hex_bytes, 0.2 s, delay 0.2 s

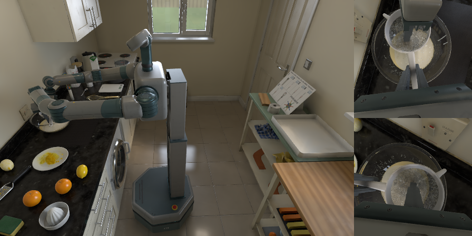R -924 873 1230, -13 95 -27, -48 18 86, 0. L -861 837 1126, -12 96 23, 89 0 45, 19. Base. Camera 950, 1 58 81, 100 -2 0

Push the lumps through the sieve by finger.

8137298047FC8587E5FFF800800800800800800EDE800800800
